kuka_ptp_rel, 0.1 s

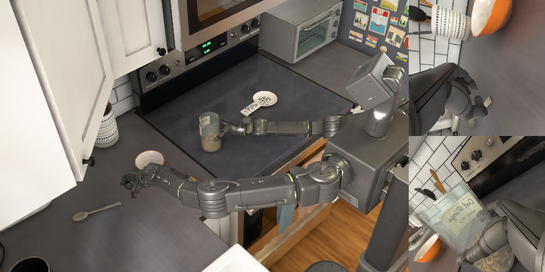R joints 46 5 -56 62 6 -7 116, 660 126 71, 22 96 -18, 97 -22 1, 76, tips 13 -6 104, 17 84 105, 4 82 107, -10 82 103, -23 89 85. L joints 86 59 -109 63 56 -29 11, 642 543 49, 13 52 -85, -98 18 -4, 4, tips 14 -27 88, 16 -50 88, 5 -37 60, -8 -34 54, -18 -33 49. Torso joints 784. Camera -361 982 1293, 57 -46 -68, -66 -75 -4

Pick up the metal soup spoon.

R: PTP_REL {A1 -0.02, A2 0.01, A3 0.01, A4 0.05, A5 -0.01, A6 -0.02, A7 -0.01}
R: GRIP(60.8)
L: PTP_REL {A1 -0.89, A2 -1.93, A3 0.06, A4 -4.90, A5 4.63, A6 1.46, A7 -5.11}
L: GRIP(17.7)
